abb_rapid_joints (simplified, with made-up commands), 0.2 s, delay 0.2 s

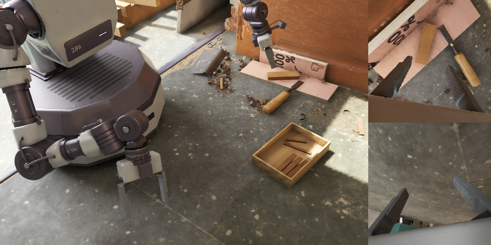R joints 20 22 -36 111 2 -110 46, 505 -215 103, 34 -34 -88, 31 92 -24, 104. L joints 90 79 -118 88 -48 -13 -48, 451 593 112, 28 20 -94, 56 -83 0, 75. Torso joints 16. Camera 980 -510 862, -52 54 -66, 77 63 -10
T_ROB_R: MoveAbsJ [20.5,21.5,-36.1,111.2,2.1,-109.7,45.8], v10, fine, tool0;
T_ROB_R: g_MoveTo 104.0;
T_ROB_L: MoveAbsJ [90.3,78.7,-117.9,88.2,-47.6,-13.1,-47.6], v10, fine, tool0;
T_ROB_L: g_MoveTo 74.9;
Set_torso [15.7];

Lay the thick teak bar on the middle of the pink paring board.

T_ROB_L: MoveAbsJ [91.6,80.5,-116.8,93.1,-50.7,-15.5,-45.3], v100, fine, tool0;
